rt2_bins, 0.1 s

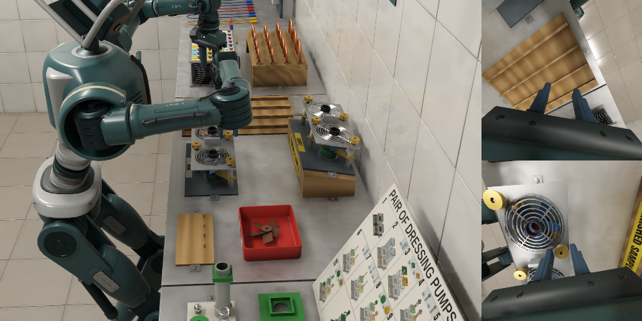R 374 35 103, 1 -2 -100, 99 10 1, 32. L 347 352 176, 0 1 -100, -66 75 1, 42. Base. Camera 223 -1543 942, 10 86 -51, 99 -12 0

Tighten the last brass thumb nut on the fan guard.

0 128 128 128 128 129 172 181 128 128 128 128 128 128 158 128 128 128
